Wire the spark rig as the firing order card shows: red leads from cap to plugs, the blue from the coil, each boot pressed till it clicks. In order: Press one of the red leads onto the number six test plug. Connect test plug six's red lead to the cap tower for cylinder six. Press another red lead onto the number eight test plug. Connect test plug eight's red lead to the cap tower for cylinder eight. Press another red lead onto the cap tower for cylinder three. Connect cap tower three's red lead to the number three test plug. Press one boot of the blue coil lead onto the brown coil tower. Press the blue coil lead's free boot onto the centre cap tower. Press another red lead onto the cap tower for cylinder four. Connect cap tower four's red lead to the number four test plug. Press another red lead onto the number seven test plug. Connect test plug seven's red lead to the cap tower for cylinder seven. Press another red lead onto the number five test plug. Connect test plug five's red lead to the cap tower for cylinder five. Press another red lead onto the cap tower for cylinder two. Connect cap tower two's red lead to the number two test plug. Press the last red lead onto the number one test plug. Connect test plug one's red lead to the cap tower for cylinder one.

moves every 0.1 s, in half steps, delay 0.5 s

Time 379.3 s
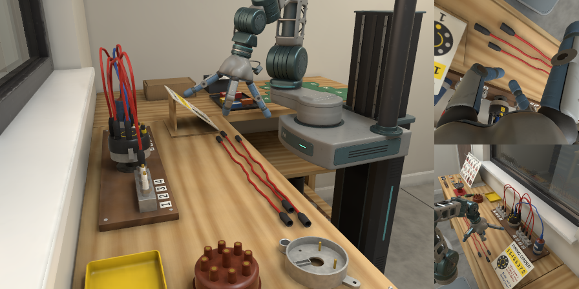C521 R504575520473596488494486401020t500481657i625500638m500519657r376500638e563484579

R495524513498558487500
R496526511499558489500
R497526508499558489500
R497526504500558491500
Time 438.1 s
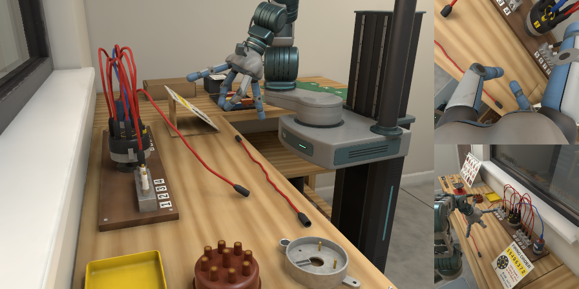C521 R506565502455586478463504593024t500479658i624500638m500522658r376500638e553484578

R521518381507526463500
R518520380506524466500
R518522380508520470500
R521520381511514477500
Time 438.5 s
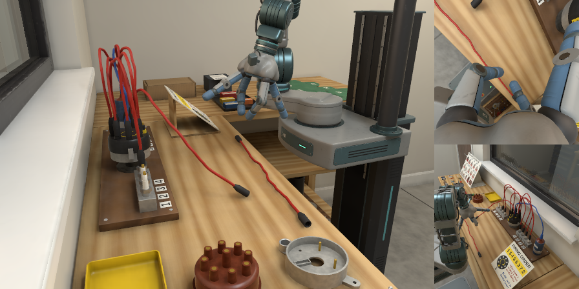C521 R518569488473596488461500592024t500479658i624500638m500522658r376500638e545483565

R517522383512508483500
R505530395510502489500
R488538415508500494500
R469542448
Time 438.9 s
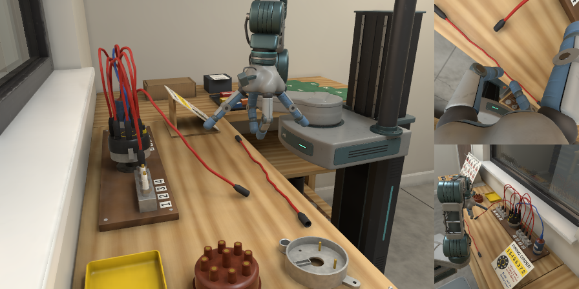C521 R522573466493600496477502597024t500479658i624500638m500522658r376500638e539486536

R456544477
R455536495
R465526501
R482514500
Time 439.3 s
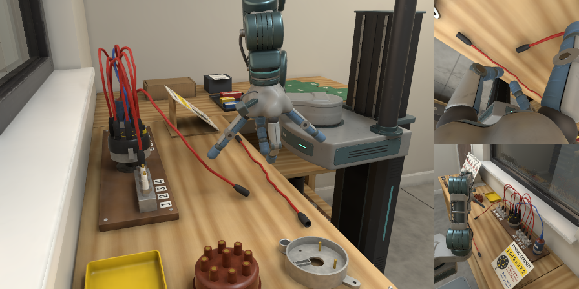C521 R526579440507599507483495598024t500479658i624500638m500522658r376500638e531494507

hold
hold
R500500500
R498500501500498500500
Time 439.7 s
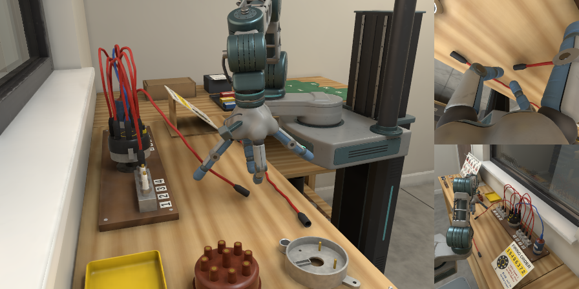C521 R517587435508599508483494598024t500479658i624500638m500522658r376500638e527500497

R490504507500496500500e495510504
R482510513501492497500
R474518519503492496500
R473522517503494496500
